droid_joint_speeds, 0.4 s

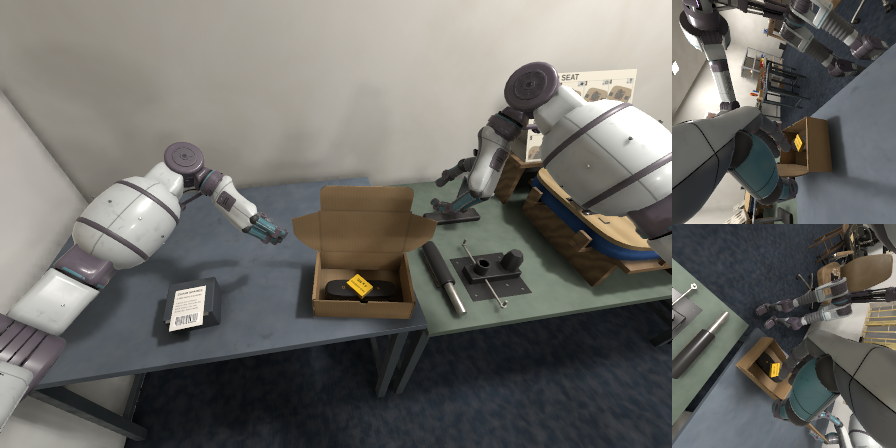R joints 74 43 -48 90 99 -103 -151, 712 -197 318, 39 54 -75, -90 4 -43, 35, tips 21 30 153, 30 85 154, 6 85 154. L joints 50 42 -29 87 107 -90 -125, 674 218 204, 37 -55 -75, 76 65 -10, 48, tips 21 -23 153, 34 -92 155, 9 -92 155. Torso joints 539. Base. Head 5 44. Camera 149 7 740, 72 6 -69, 9 -100 0

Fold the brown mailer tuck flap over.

[0.08, -0.11, -0.04, -0.15, 0.04, -0.11, -0.18, 0.71, 0.000, 0.000, 0.000, 0.000, 0.000, 0.000, 0.000, 0.000, 0.000, 0.15, -0.10, -0.06, -0.20, -0.03, -0.18, -0.33, 0.60, 0.000, 0.000, 0.000, 0.000, 0.000, 0.000, 0.000, 0.000, 0.000, 0.000, 0.000, 0.000, 0.000, 0.00, 0.00]
